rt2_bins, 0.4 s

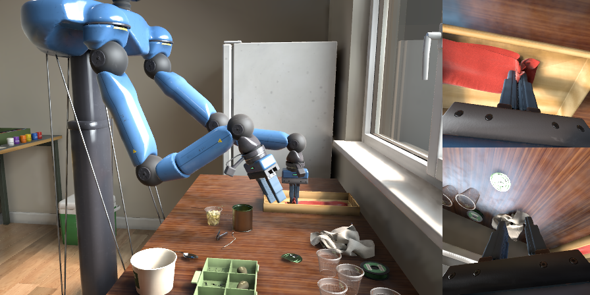R 598 -276 900, 46 0 -89, -57 76 -30, 31. L 658 77 779, 0 0 -100, -100 -3 0, 6. Base. Camera 619 -1282 1215, -17 97 -17, 98 17 0

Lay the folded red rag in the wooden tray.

0 128 128 128 128 128 128 172 127 127 123 128 128 128 243 128 128 128
